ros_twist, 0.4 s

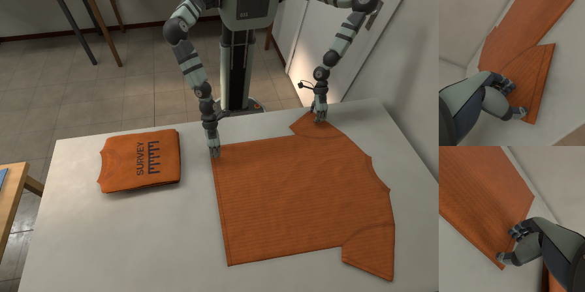R 613 -254 808, 1 1 -100, 100 -2 1, 44, tips 13 11 104, 18 68 105, 3 68 105, -10 68 102. L 507 246 801, -1 -1 -100, -100 1 1, 44, tips 12 -11 104, 18 -67 105, 4 -68 105, -10 -68 102. Base. Camera 1160 -323 1701, -53 8 -84, 18 98 -2

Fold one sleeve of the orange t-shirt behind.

right_twist: {linear: {x: -0.001, y: 0.001, z: -0.015}, angular: {x: 0.00, y: 0.00, z: 0.00}}
right_gripper: {position: 0.044}
right_thumb: {thumb_x: 0.000, thumb_y: 0.000, thumb_z: 0.000}
right_index: {index_x: 0.000, index_y: 0.000, index_z: 0.000}
right_middle: {middle_x: 0.000, middle_y: 0.000, middle_z: 0.000}
right_ring: {ring_x: 0.000, ring_y: 0.000, ring_z: 0.000}
left_twist: {linear: {x: 0.001, y: -0.001, z: -0.015}, angular: {x: 0.00, y: 0.00, z: 0.00}}
left_gripper: {position: 0.044}
left_thumb: {thumb_x: 0.000, thumb_y: 0.000, thumb_z: 0.000}
left_index: {index_x: 0.000, index_y: 0.000, index_z: 0.000}
left_middle: {middle_x: 0.000, middle_y: 0.000, middle_z: 0.000}
left_ring: {ring_x: 0.000, ring_y: 0.000, ring_z: 0.000}
cmd_vel: {linear: {x: 0.000, y: 0.000}, angular: {z: 0.000}}
